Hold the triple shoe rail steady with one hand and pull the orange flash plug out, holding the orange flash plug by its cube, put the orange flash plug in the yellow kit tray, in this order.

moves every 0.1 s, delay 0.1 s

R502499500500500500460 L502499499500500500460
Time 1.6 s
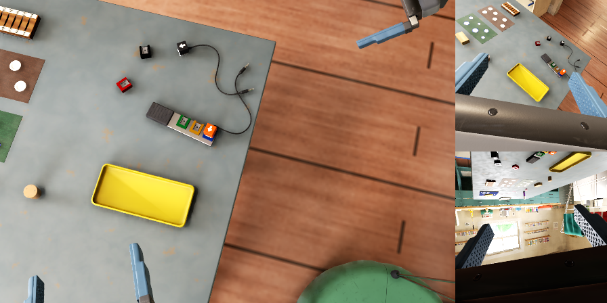C575 R550670352412543478529513405110e686734338 L460642249474551582595498531110e453684103

R501500498501499500460 L502502500500500500460
R499501497504497500460 L501508500501500499460
R495503493508493499460 L499519501502501498463
R492506490512489498470 L499533502504501496500
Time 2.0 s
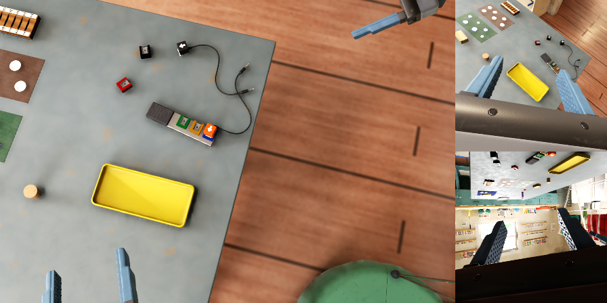C575 R550671351413544477533517407068e686734338 L460645250475551582595497531063e454686103

R489509486517485498500 L500545503505501494500
R487511484521482497500 L501554505505501493500
R486513482522480496500 L503559508506501491500
R486514482523479497500e478488517 L505561511506501489500e545552499
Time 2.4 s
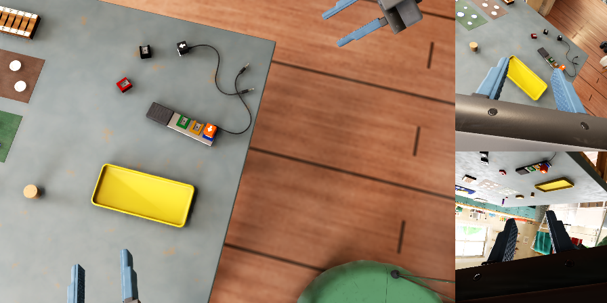C575 R544676345421554471554537424040e682729344 L459665252481547586595486528058e467708101

R486513482523479497500e477489515 L510559517505500487500e537544505
R485513483523480497500e476487516 L516555524503500485500e529539516
R486512485522481497500e477486515 L521544532499499484500
R488511486520482497500e477488513 L525531537495498484500
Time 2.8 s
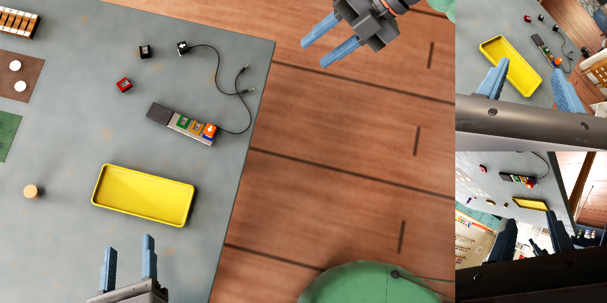C575 R537682337434568470574555461040e673723351 L464691261491544589590464526058e485728103

R490509488517485497500 L522521537492498485500
R492507490514488498500 L517514531490498488500
R494504493510491499500 L512508522490498492500
R497502495506494499500 L507505513493499496500
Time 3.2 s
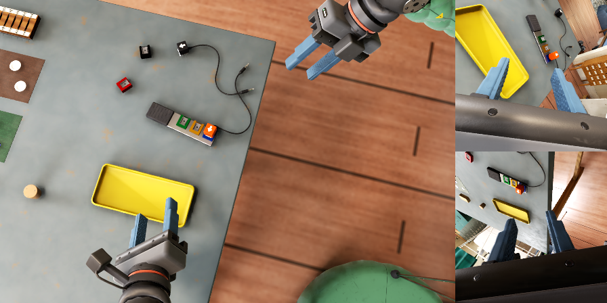C575 R532687332442577474581558492040e665719356 L472700276498556583580451535058e482737122

R500500496504497499500 L504502506496499498500
R501499498 L502500501
hold
hold
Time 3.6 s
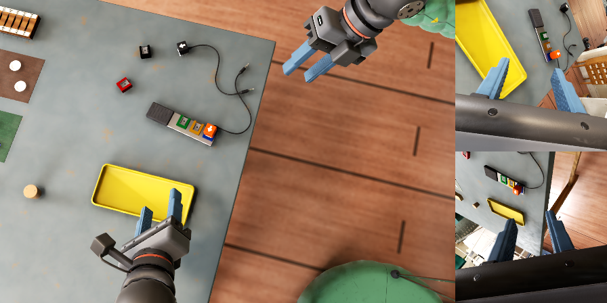C575 R532687331444579476582557498040e663717357 L473702278499560580578450538058e479737129

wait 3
R501498499 L501497499
hold
R502498499
hold
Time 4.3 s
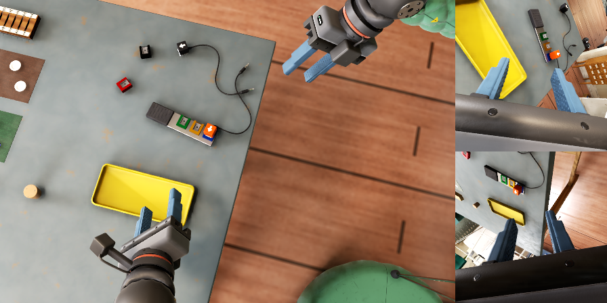C575 R531687331444579476582557497040e663717357 L473701278499560580578450538058e478737129

hold
hold
L501499499
R501499500e500500497 Le503499501
Re502498496 Le504496500
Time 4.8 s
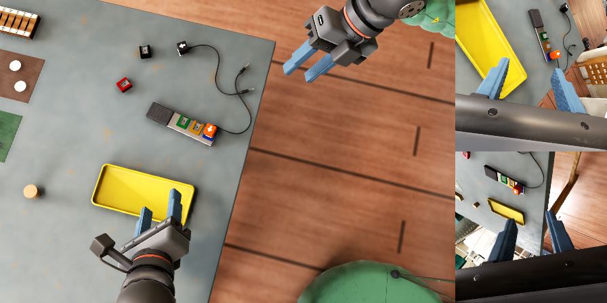C575 R532687331444579476582557497040e663717357 L473701278499560580578450538058e478737129

R501499499e503496496 Le505494499
Re504495495 Le506493498
Re505494495 L501500500e506492498
Re506492494 Le507490497
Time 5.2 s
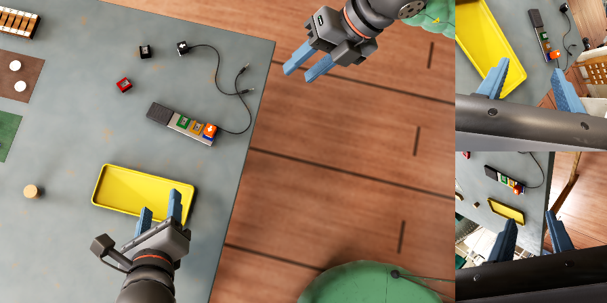C575 R532687331444579476582557497040e665715356 L473701278499560580578450538058e481735127

R501500500e506491493 Le508489497
Re507490493 Le509487496
Re507489492 Le509486496
Re508488492 Le510485496
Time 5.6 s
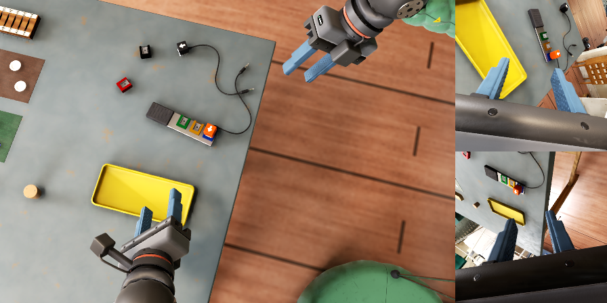C575 R532687331444579476582557497040e668711353 L473701278499560580578450538058e485729124

Re508487492 Le510484496
Re507487492 Le510484496
Re507487492 Le509484497
Re506487492 Le509484497
